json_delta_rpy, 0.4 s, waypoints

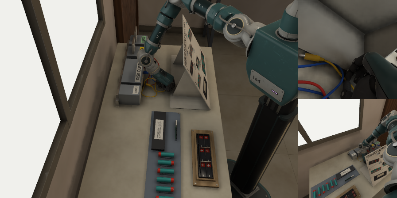R 155 -456 -3, 0 1 -100, -67 74 1, 0, tips 18 39 107, 20 52 108, 6 43 72, -10 40 64, -21 39 58. Base. Camera 826 384 1012, -39 -58 -71, -83 56 1

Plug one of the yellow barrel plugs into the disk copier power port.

{"arm": {"position": {"x": 0.7, "y": -0.8, "z": 5.4}, "rotation": {"roll": -0.1, "pitch": -0.1, "yaw": 0.1}, "thumb": {"thumb_x": 0.5, "thumb_y": 7.9, "thumb_z": -4.4}, "index": {"index_x": 0.8, "index_y": -8.2, "index_z": -4.4}, "middle": {"middle_x": 0.0, "middle_y": 0.0, "middle_z": -4.8}, "ring": {"ring_x": 0.1, "ring_y": -0.1, "ring_z": -4.6}, "little": {"little_x": 0.5, "little_y": 0.0, "little_z": -3.5}}}
